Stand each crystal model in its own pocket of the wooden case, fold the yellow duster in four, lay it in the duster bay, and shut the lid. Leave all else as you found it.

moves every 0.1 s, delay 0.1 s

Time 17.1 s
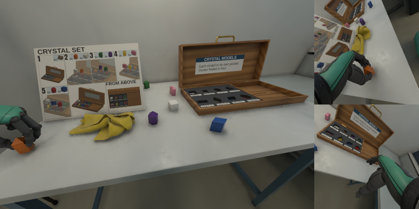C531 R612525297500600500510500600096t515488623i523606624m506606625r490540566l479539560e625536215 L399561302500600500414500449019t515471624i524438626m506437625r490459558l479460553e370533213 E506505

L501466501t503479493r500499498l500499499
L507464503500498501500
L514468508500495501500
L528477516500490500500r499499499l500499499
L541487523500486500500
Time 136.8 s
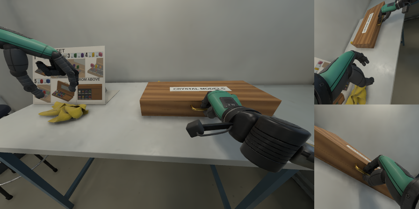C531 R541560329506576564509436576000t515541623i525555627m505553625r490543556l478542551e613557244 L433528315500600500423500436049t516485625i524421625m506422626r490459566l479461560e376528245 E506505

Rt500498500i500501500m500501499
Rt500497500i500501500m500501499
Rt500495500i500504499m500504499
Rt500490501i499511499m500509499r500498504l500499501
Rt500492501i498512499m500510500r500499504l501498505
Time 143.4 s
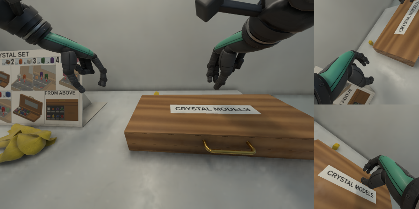C531 R540532324503597524509476597020t515529625i524564625m506565626r490540566l478539559e602538260 L454532332505600499452502412045t515483624i524423625m506423625r490460566l479461560e386523259 E506505

L547508539501474496500e534482530
L545509540502474497500e540483531
L542511540502474497500
L539512541503474496500
L537513543504475496500
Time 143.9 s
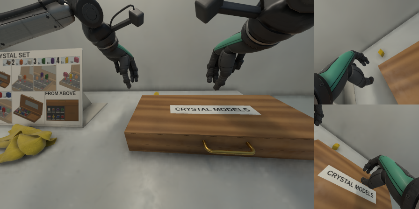C531 R540533324503597524509476597020t515529625i524564625m506565626r490540566l478539559e602539260 L477538354511599504498504400046t515484624i524423625m506423625r490460566l479461560e408516276 E506505

L536515543503476497500
L535515541503476497500e561498519
L531517536503480497500
L525519530503484498500
L517522523502490499500
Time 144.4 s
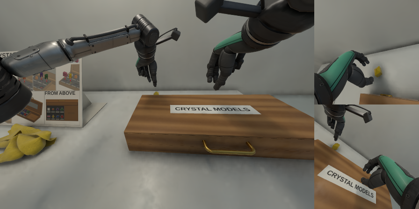C531 R540532324503597524509476597020t515529625i524564625m506565626r490540566l478539559e602539260 L494546373513599511533506406046t515484624i524423625m506423625r490460566l479461560e433516284 E506505

L512523515502495499500
L506518509
L503511504
L501505502
hold
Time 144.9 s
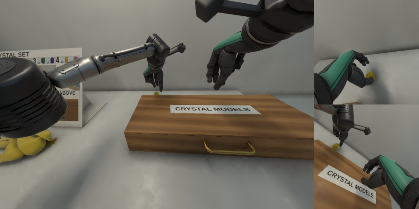C531 R540532324503597524509476597020t515529625i524564625m506565626r490540566l478539559e602539260 L498555380513598513540507409046t515484624i524423625m506423625r490460566l479461560e445522287 E506505

hold
hold
L497500496
L495501493
L494501492499499500500
L494501493
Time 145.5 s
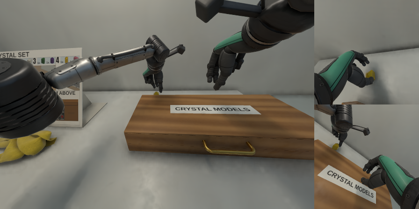C531 R540532324503597524509476597020t515529625i524564625m506565626r490540566l478539559e602539260 L497556378513598514540507409046t515484624i524423625m506423625r490460566l479461560e442521287 E506505

L496500495
hold
hold
hold
L500503499
L499508499
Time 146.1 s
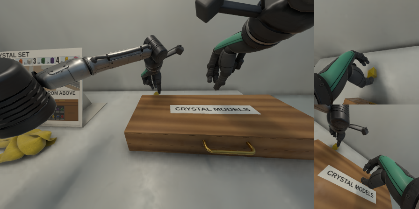C531 R540532324503597524509476597020t515529625i524564625m506565626r490540566l478539559e602539260 L496556376513598513541506409046t515484624i524423625m506423625r490460566l479461560e440521287 E506505

L499514500501500500500e496503501
L500517501t500497500i500503500m500502500e497504501
L501515501t500495500i500505500m500505500e499505501
L501510501t500495500i500505500
L501505500t500496500i500504500m500505500
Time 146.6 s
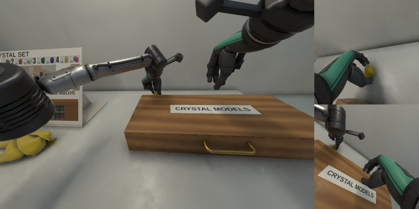C531 R540532324503597524509476597020t515529625i524564625m506565626r490540566l478539559e602539260 L496564377513598514541507409039t515480624i524427625m506426625r490460566l479461560e438524287 E506505

Lt500496500m500502500
Lt500499500
Lt500497500i500502500m500502500
Lt501490498i499506499m500505499r500500498l500500498
Lt500496500i500505500m500504500r499500500l501500500
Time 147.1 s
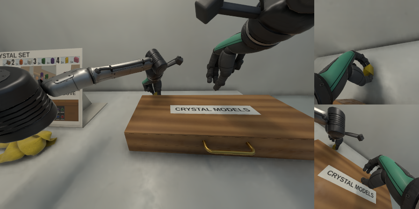C531 R540533324503597524509476597020t515529625i524564625m506565626r490540566l478539559e602539260 L496565377513598514541507409031t515476624i524430625m506430625r490460566l479461560e439524287 E506505

Lt500497500i500504500m500504500r500500501
Lt500497500i500501500m500501500r500500501
Lt501487496i499505498m500504498r500500497l500500498
Lt502480494i499508497m500507497
Lt502480494i499509497m500508497l500500497
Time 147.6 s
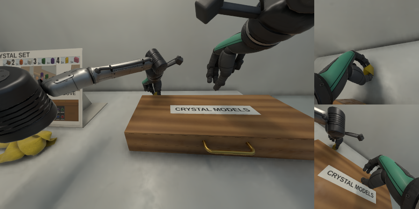C531 R540533324503597524509476597020t515529625i524564625m506565626r490540566l478539559e602539260 L496565377513598514541507409024t516472624i523433625m506433625r490460564l479461558e439524287 E506505

Li499511497m499510497r500500497l501500497
hold
Lr500500497l501499498
Lm500509497r500499497l500500498
hold
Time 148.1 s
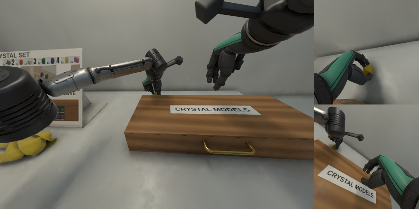C531 R540533324503597524509476597020t515529625i524564625m506565626r490540566l478539559e602539260 L496565377513598514541507409023t516471624i524433625m506433625r490460560l479460554e439524287 E506505

R500500499501500500500t500499500i500501500m500501500 L500498499r500499497l500500498
R500503498504500500500 L500492499
R500506498509500499500 L500484500
R500512496515500499500 L500472500r500499499l500499499
R500516495520500499500 L500461499
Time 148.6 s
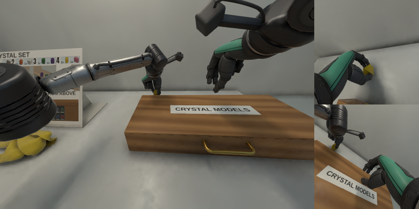C531 R541535324504593537509463592022t515528625i524565625m506565626r490540566l478539559e606542256 L496558377513598513541507409023t516471624i524433625m507433625r490459557l479460552e440522287 E506505

R500516495520500499500 L499455498
R499512495516500499500 L497455496r500499499l500499499e508481494
R499507497509500499500 L487463490500497500500e495481493
R499503498504500499500 L476473481500494500500e477483492
L462486472500491500500
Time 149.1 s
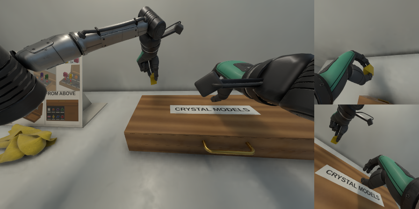C531 R540540323506581558508441581022t515528625i524565625m506566626r490540566l478539559e611548250 L491537372512598514545507411023t516471624i524433625m507433625r490457556l478458551e437512283 E506505

L452492463500489500500
L446497458500488500500
L445499457500487500500e446498478
L445500458499487500500e451499475
L446500458499487500500e455502473
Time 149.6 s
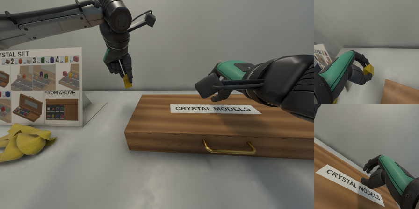C531 R540540323506581558508441581022t515528625i524565625m506566626r490540566l478539559e611548250 L466535353510598517562508422023t516471624i524433625m507433625r490457556l478458551e413510276 E506505

L448500459499487501500
L452501462499488501500
L464500471499491500500
L476500481499494500500
L488500491
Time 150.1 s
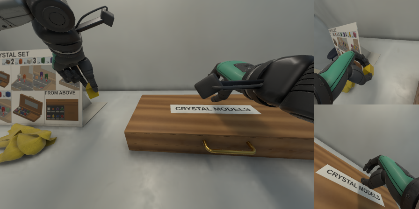C531 R540540323506581558508441581022t515528625i524565625m506566626r490540566l478539559e611548250 L441536334506598519576507436023t516471624i524434625m507433625r490457556l478458551e391514261 E506505

hold
hold
hold
B499500500
B492500500
B478500500
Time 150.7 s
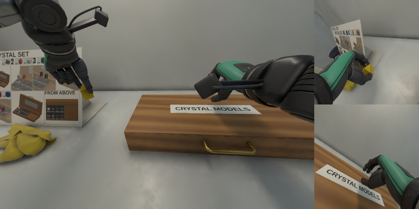C531 R540540323506581558508441581022t515528625i524565625m506566626r490540566l478539559e611548249 L440536333506598518577507436023t516471624i524433625m507433625r490457556l478458551e390515259 E506505

B463500500
B452500500
B445500500
B443501500
B447501500
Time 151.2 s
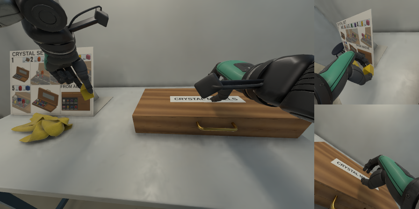C531 R540540323506581558508441581022t515528625i524565625m506566626r490540566l478539559e610548247 L440536333506598518577507436023t516471624i524434625m507433625r490457556l478458551e390515257 E506505

B455500500
B466500500
B481500500
hold
hold
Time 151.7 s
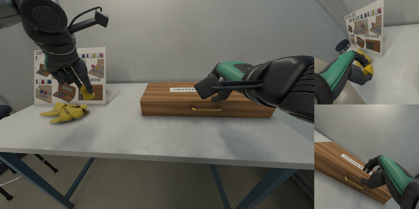C530 R540540323506581559508441580022t515528625i524565625m506566626r490540566l478539559e611549251 L440535334506598518577507436023t516471624i524434625m507433625r490457556l478458551e391515262 E506505

hold
R500498499
hold
hold
hold
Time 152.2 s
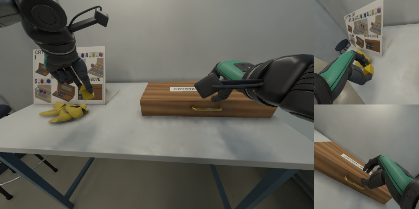C531 R540540323506581558508441580022t515528625i524565625m506566626r490540566l478539559e611548250 L440535333506598518577507436023t516471624i524434625m507433625r490457556l478458551e391515261 E506505

L500500500
hold
hold
R500505499
R500512500 L500500500
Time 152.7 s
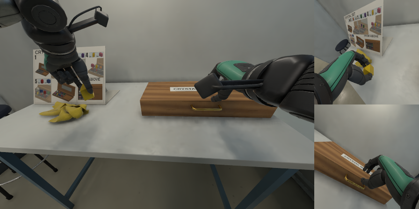C531 R540540323506581558508441581022t515528625i524565625m506566626r490540566l478539559e611548250 L440536333506598518577507436023t516471624i524434625m507433625r490457556l478458551e391515260 E506505

R500517500
R500518499
R500515499
R500510500
R500505500
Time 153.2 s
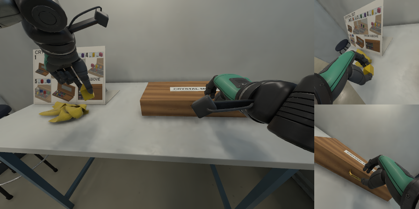C531 R540548322506581558508441580022t515528625i524565625m506566626r490540566l478539559e612552247 L440536333506598518577507436023t516471624i524434625m507433625r490457556l478458551e391515260 E506505

hold
hold
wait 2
R500503502
R501507504
R501511507
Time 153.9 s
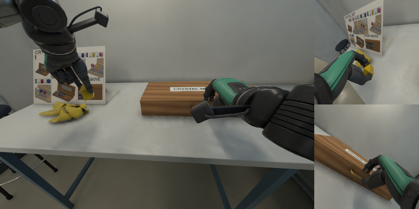C531 R541551324506581558508441581022t515528625i524565625m506566626r490540566l478539559e612553247 L440536333506598518577507436023t516471624i524434625m507433625r490457556l478458551e391515260 E506505

R501515509
R501516510
R501516511501500501500
R500512508e501502498
R500508505
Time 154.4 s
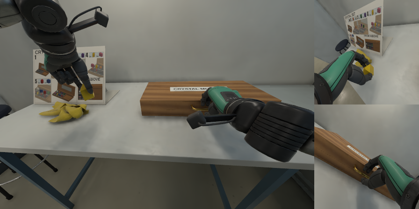C531 R541559329506581559508441580021t515528625i524565625m506565625r490540566l478539559e612556246 L440536333506598518577507436023t516471624i524434625m507433625r490457556l478458551e391515260 E506505

R501505503m500501500
hold
hold
Rt500504500i500497500m500500501
Rt500506500i500495500m500498501 Lt502480494i499509498m499510496
